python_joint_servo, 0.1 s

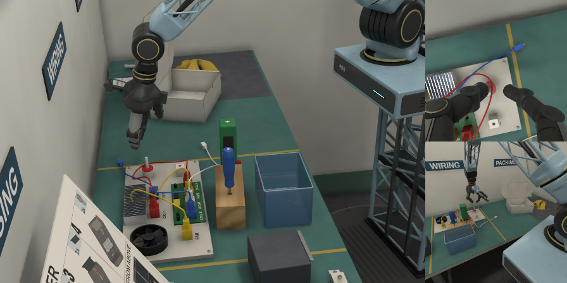R joints -20 43 -26 96 19 35 104, 816 -6 129, 18 -10 -98, -45 -89 1, 22, tips 0 -24 176, 30 124 157, 0 21 178, -30 125 157. Torso joints 508. Base. Camera 1009 1405 893, -24 -84 -49, -95 30 -5
arm.servo_j([-0.354, 0.751, -0.454, 1.675, 0.339, 0.610, 1.814])
arm.gripper.move(0.022)
arm.move_thumb(0.000, -0.024, 0.176)
arm.move_index(0.030, 0.124, 0.157)
arm.move_middle(0.000, 0.021, 0.178)
arm.move_ring(-0.030, 0.125, 0.157)
torso.move(0.508)
base.move(0.000, 0.000, 0.000)

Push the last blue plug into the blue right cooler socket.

arm.servo_j([-0.366, 0.804, -0.534, 1.621, 0.390, 0.691, 2.004])
arm.move_index(0.030, 0.124, 0.156)
